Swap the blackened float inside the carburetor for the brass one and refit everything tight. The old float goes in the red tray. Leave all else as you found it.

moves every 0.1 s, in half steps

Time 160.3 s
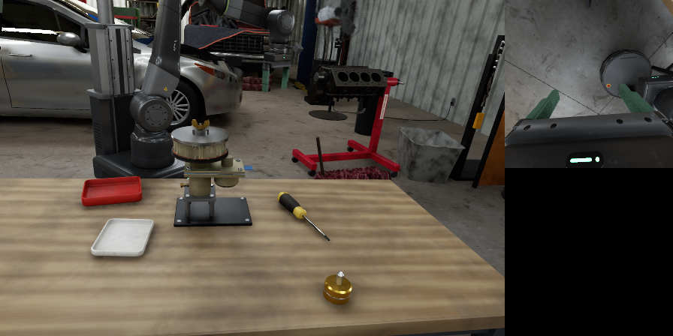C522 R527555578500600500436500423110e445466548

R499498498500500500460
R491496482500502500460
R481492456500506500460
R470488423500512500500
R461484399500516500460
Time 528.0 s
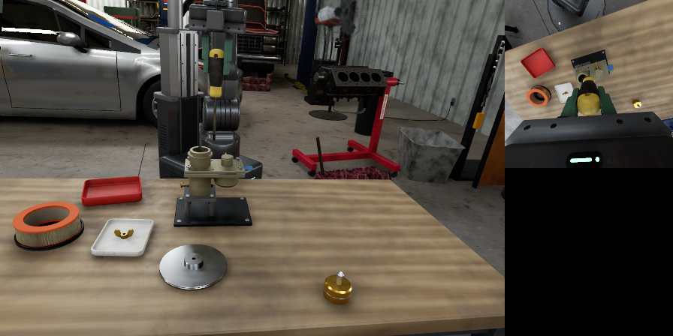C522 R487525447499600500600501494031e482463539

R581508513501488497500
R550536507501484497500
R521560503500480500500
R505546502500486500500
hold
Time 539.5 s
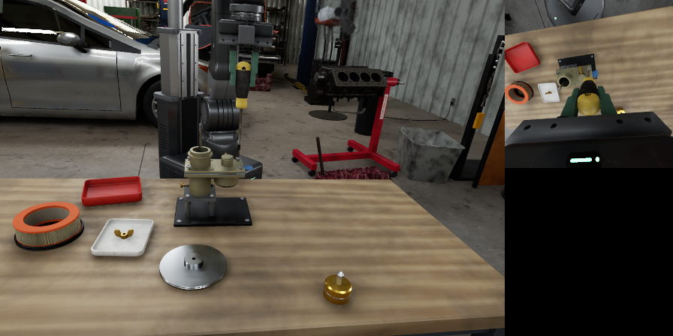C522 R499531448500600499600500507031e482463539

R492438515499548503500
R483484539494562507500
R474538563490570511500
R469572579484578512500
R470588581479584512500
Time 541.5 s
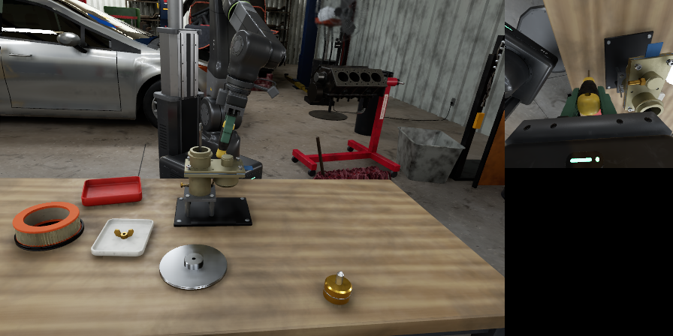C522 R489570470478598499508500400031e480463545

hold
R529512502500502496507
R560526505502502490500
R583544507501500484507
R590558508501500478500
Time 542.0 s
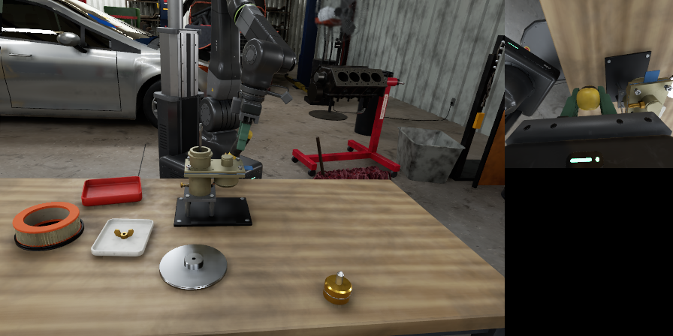C522 R501576471485599499507500400032e482463541

R588568507502500477500
R579576507502500477500
R567584506500500482500
R555586505499500489500
R540578505
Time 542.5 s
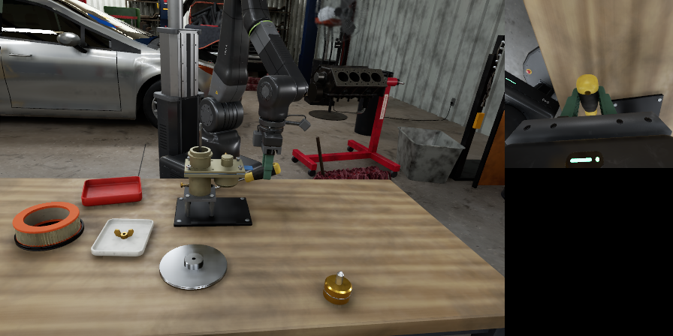C522 R519597472498600500507500400032e495466526

R526564503
R514550502501500497500
R510536502
R505518502
hold
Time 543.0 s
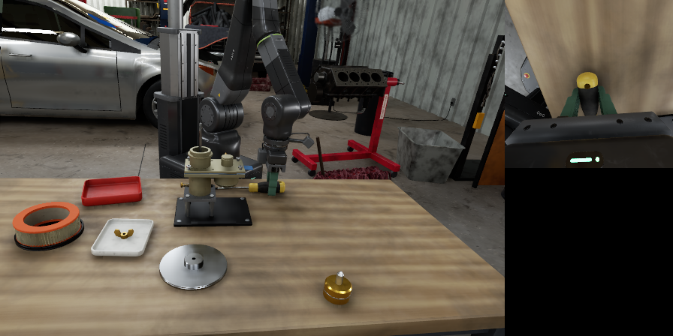C522 R523607472499600501507501400032e505470517

hold
R499500503500500500510
R499500503500500500504
hold
R500500500
hold
R500500500
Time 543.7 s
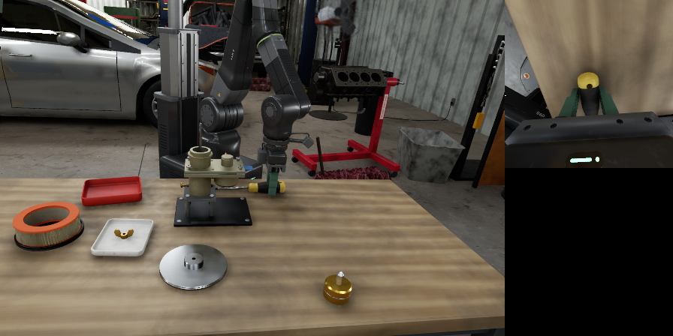C522 R523607472499600500507500400036e505470517

R498500501500500500516
hold
hold
hold
hold
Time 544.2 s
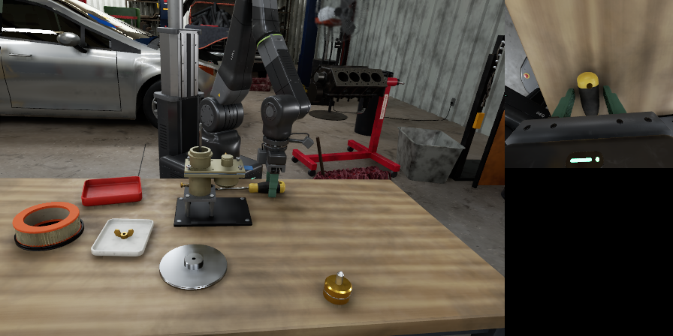C522 R522607472499600501507501400052e505470516

hold
R501484502
R501458502
R498426501
R495398498
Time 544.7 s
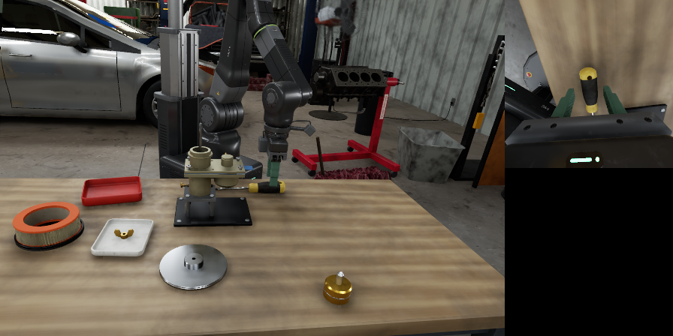C522 R522596472499600500507500400052e499467523

R489382492
R480378485
R467386476500514500500
R453400467500538500500
R443414458500562500518
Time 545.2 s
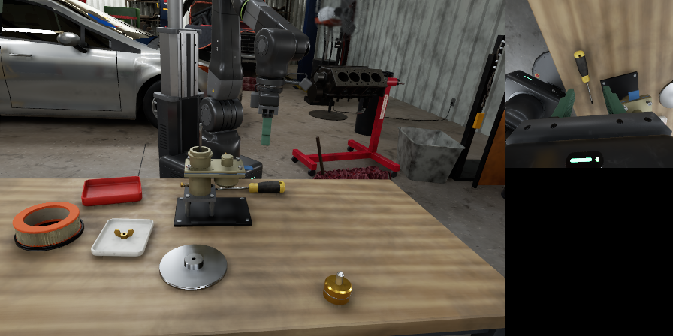C522 R514566466500600500489500401052e483463540

R435426451501580502500
R427436444501588502500
R416446435501590502500
R410450432500590500500
R408452431500590500500
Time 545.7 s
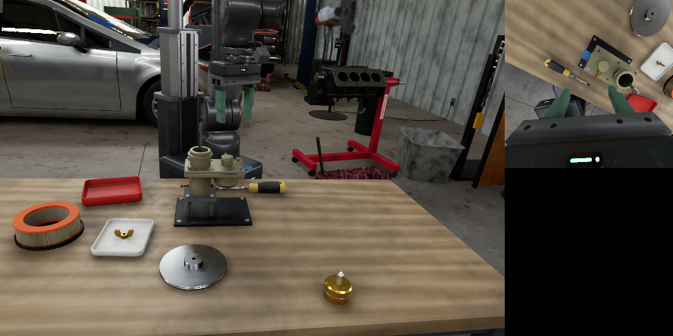C522 R493550450501600500421501439070e482463539

R415462436501586502500
R427480444501578502500
R445508459499558503500
R464540475499532503500
R481572487
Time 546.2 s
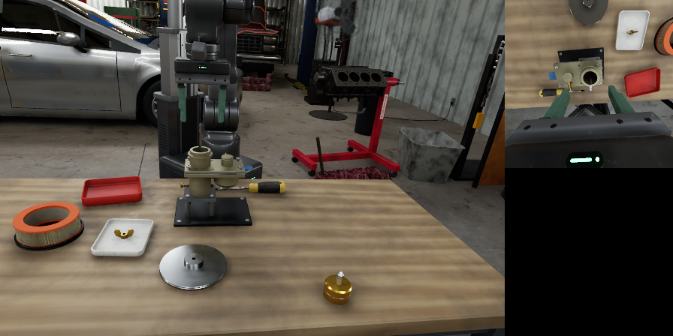C522 R477552439500600501401500487070e483464527

R493598494
R500596500
R501572502
R501540502500500500460
R501516502500500500460
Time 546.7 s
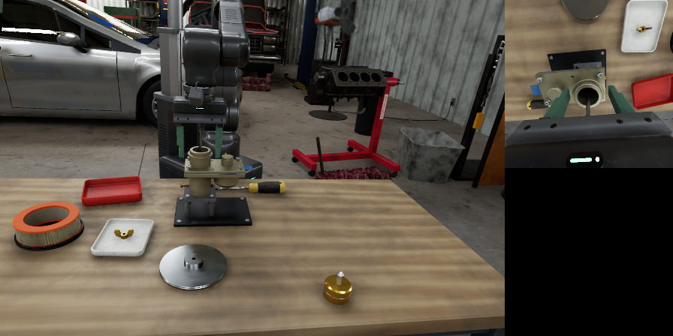C522 R477571438500600501401500487070e484466518

R501502502498500501460
hold
R499498503500500500490
R499498503500500500490
R499498503500500500490
hold
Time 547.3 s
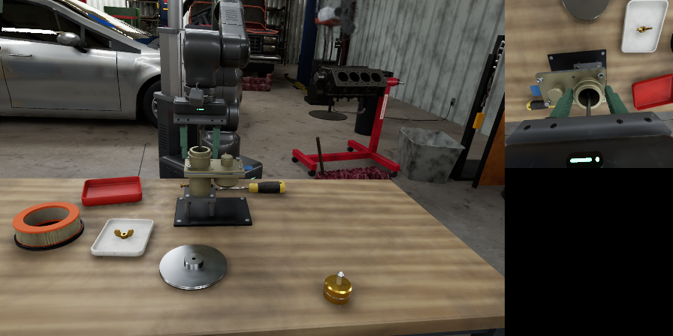C522 R477571438500600500401500487056e484466518

hold
R499496503
R499492503
R499488503
R499486503
R499486503
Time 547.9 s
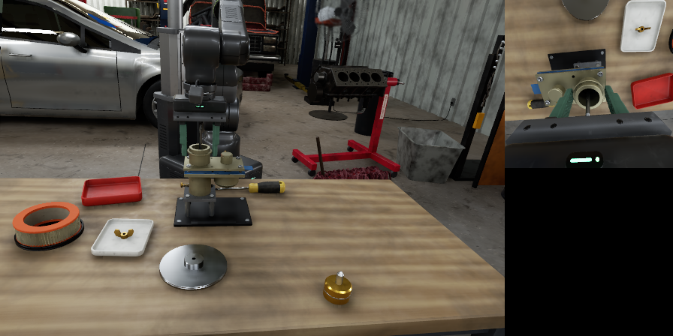C522 R477569438500600501401500487056e484466519

R501486502
R503486501
R503486501
R501488502
hold
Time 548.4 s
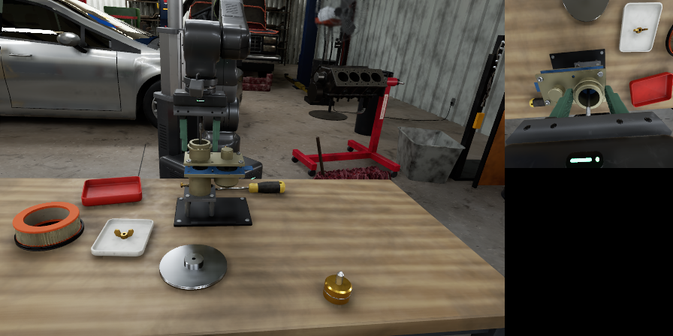C522 R477567438500600501401500487056e483466520

hold
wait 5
R502470504
R502442504
R499412503
R500394500
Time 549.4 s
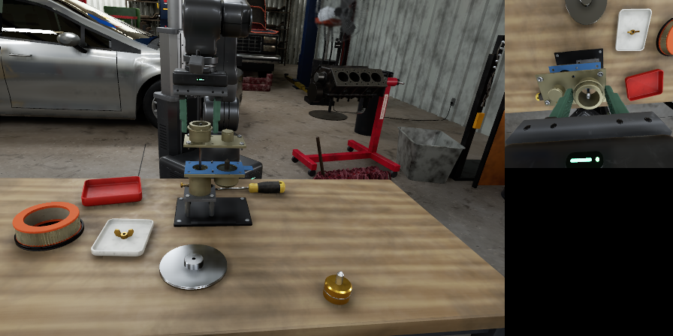C522 R477553438500600500401500487056e483465525

R507396497
R515412491
R530448475
R547484458
R564518443
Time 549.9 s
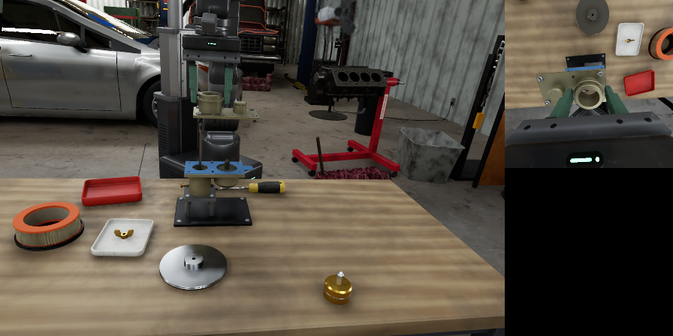C522 R484539431500600501401500487056e484465524

R575540434
R578554430499500498500
R575564434
R568576442
R560586449
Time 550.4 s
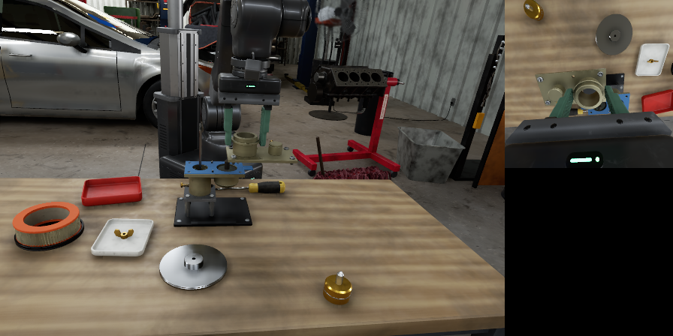C522 R504556414500600501401500487056e493472504

R549596459
R536606470
R522614481
R511616490
R504612498
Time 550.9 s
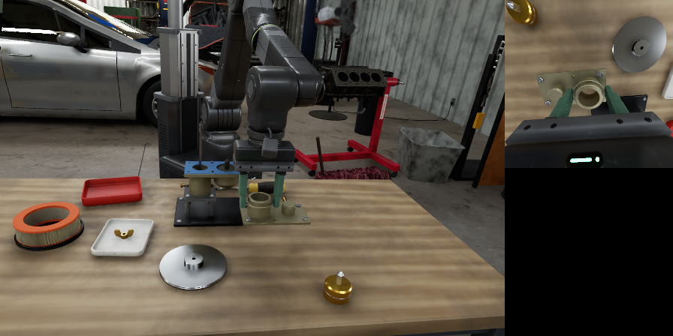C522 R511586407500600501401500487056e500481488

R499602503
R498578505
R498552505500500500513
R499524503
hold
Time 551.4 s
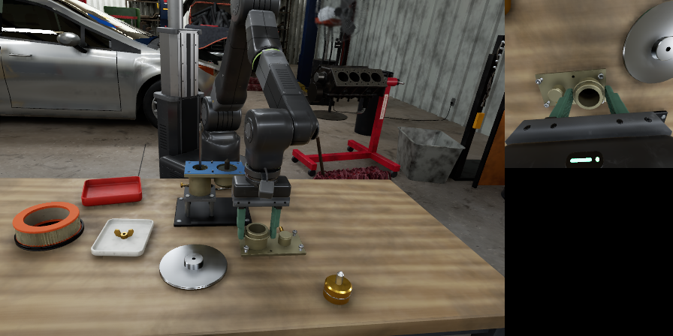C522 R511602407500600501401500487056e503487480

R499500503
hold
hold
hold
hold
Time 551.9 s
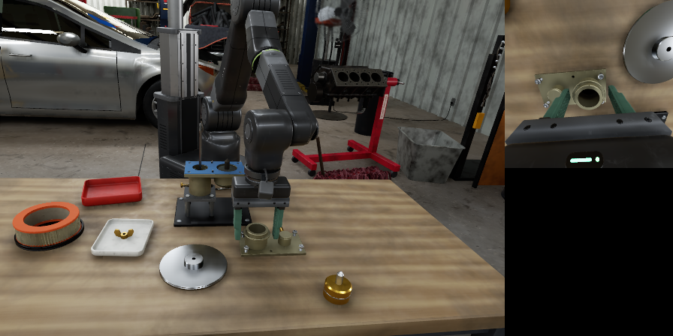C522 R511602407500600501401500487069e503487480

hold
hold
R499496503
hold
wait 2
R499472503
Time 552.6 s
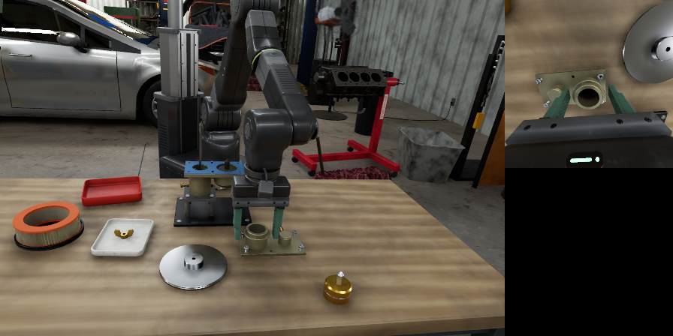C522 R511602407500600501401500487069e503487480

R500444504
R494418512
R490410520500504500500
R483420530500532500500
R479440539500562500460
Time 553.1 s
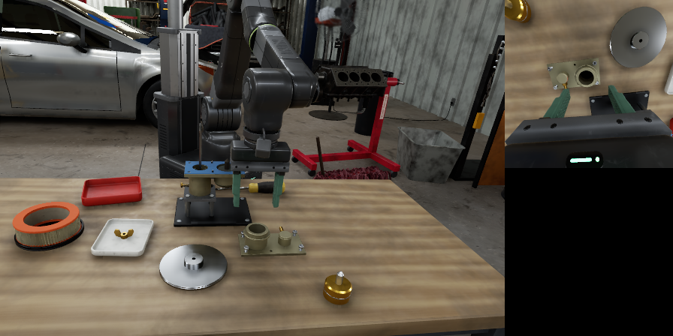C522 R509583410500600500400500496069e499479491

R473458550500578500500
R469464557500580500500
R467466562500580500500
R465466563500582500500
R465468563500582500500
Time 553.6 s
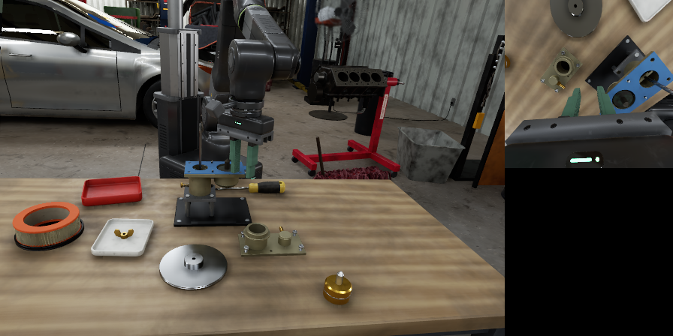C522 R501573425501600500424501565029e492470507

R466468560500580500500
R467470557501576502500
R470472554503570501500
R479480541502554499500
R487486528500536500500
